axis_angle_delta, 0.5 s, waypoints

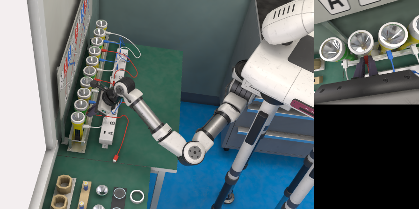R 725 396 907, 52 27 -81, 47 -88 0, 11. Base. Camera 23 1297 2285, 28 -60 -75, -84 -53 12

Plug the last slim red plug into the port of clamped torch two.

position: -0.1 -0.1 0.0; rotation: -0.41 0.91 -0.05 0.9; gripper: 2.4
base: 0.0 0.0 0.0
